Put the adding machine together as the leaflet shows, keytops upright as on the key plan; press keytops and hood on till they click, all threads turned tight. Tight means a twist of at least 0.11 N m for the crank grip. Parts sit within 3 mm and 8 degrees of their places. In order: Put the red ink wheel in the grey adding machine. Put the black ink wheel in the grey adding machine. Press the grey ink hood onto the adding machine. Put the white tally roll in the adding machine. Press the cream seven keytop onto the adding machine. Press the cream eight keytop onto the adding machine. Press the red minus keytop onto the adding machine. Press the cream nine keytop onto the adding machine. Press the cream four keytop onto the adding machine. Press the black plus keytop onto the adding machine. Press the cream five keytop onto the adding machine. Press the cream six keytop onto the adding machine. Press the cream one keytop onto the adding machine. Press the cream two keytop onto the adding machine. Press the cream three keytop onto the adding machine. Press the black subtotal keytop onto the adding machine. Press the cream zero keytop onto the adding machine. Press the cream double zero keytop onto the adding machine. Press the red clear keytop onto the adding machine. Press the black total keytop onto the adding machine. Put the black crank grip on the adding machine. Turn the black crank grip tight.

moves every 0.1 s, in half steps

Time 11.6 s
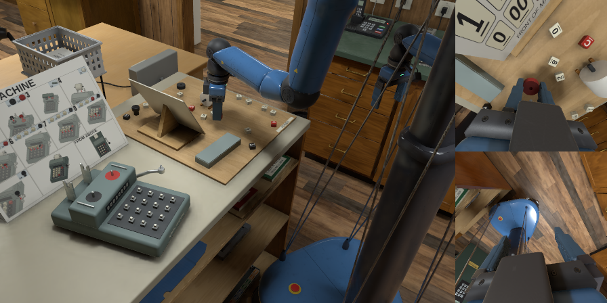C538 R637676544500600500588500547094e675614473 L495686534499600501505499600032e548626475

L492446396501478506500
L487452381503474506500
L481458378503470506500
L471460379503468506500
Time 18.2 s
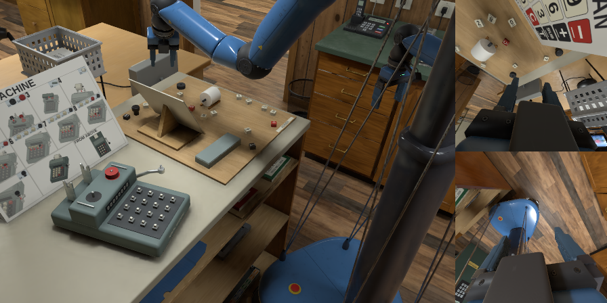C538 R637676544500600500588500547094e675614473 L450652560487593534402493481050e520615492

L523544620516480499500
L523544618516480499500
L522546616514480500500
L522546612514482500500
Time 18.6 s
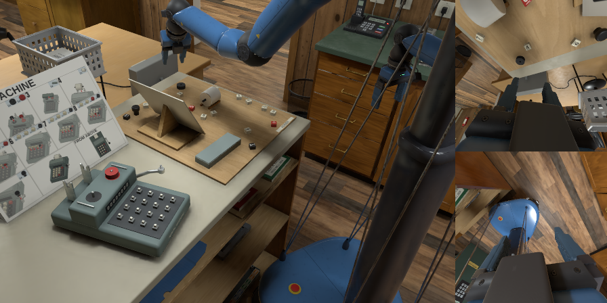C538 R637676544500600500588500547094e675614473 L455662586482589541406497466050e520611502

L521544604514484500500
L517536580510490500500
L510526553506494501500
L504514526
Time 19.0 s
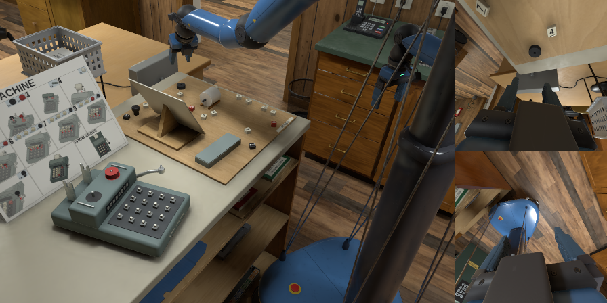C538 R637676544500600500588500547094e675614473 L458669602479587545409500459050e519604513

L499504506
hold
hold
hold
hold
